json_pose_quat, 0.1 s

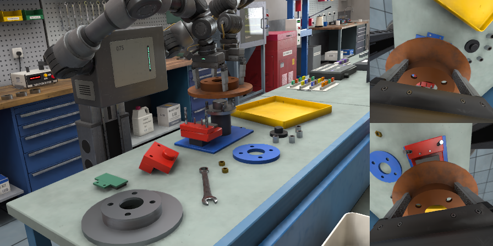R 424 97 203, -1 11 -99, -100 -1 1, 110. L 422 205 206, -1 -12 -99, 100 2 -1, 110. Base. Camera 1211 -940 459, -64 71 -29, 76 65 -7
{"right": {"position": [0.424, 0.097, 0.203], "rotation": [0.035, -0.711, 0.701, 0.041], "gripper": 0.110}, "left": {"position": [0.422, 0.205, 0.206], "rotation": [0.038, 0.697, 0.715, -0.047], "gripper": 0.110}, "base": [0.000, 0.000, 0.000]}

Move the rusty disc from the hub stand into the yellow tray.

{"right": {"position": [0.422, 0.109, 0.215], "rotation": [0.060, -0.708, 0.701, 0.060]}, "left": {"position": [0.421, 0.190, 0.216], "rotation": [0.061, 0.699, 0.710, -0.063]}}
